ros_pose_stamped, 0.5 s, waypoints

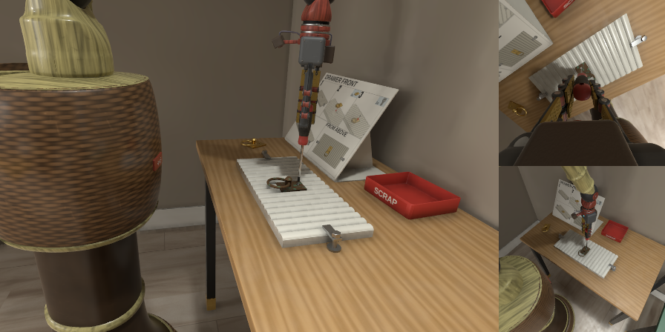R 546 69 188, -1 0 -100, -21 -98 0, 31. Base. Camera 430 -694 358, -2 93 -37, 100 3 4
pose: {position: {x: 0.5458, y: 0.0688, z: 0.1877}, orientation: {x: 0.994, y: -0.106, z: -0.004, w: 0.000}}
gripper: {position: 0.0309}
base: {forward: 0.0000, left: 0.0000, turn_left: 0.000}

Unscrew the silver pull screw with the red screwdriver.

pose: {position: {x: 0.5450, y: 0.0708, z: 0.1879}, orientation: {x: 0.779, y: -0.627, z: 0.000, w: 0.003}}
gripper: {position: 0.0001}
base: {forward: 0.0000, left: -0.0001, turn_left: 0.000}
